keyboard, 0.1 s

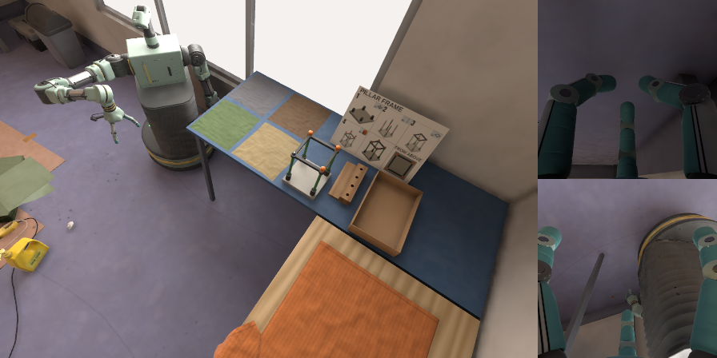R -698 1151 995, 0 100 0, 6 0 100, 142, tips 0 -82 147, 71 41 147, -71 41 147. L -70 1811 1327, 28 95 -13, -5 15 99, 30, tips 0 23 146, 20 -11 147, -20 -11 147. Base. Camera 1875, 6 85 53, 100 -7 0

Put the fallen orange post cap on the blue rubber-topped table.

L> x1 B 16 16 0.2
